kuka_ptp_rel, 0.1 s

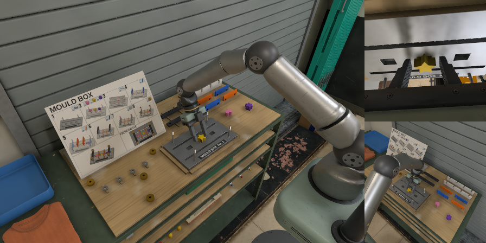R joints -13 55 0 78 6 74 8, 544 136 54, -45 0 -89, 2 -100 -1, 49. Torso joints 531. Camera -15 710 807, 59 -49 -64, -65 -76 0

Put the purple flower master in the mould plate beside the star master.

PTP_REL {A1 0.28, A2 -0.74, A3 -0.18, A4 0.30, A5 -0.11, A6 0.35, A7 -0.04}
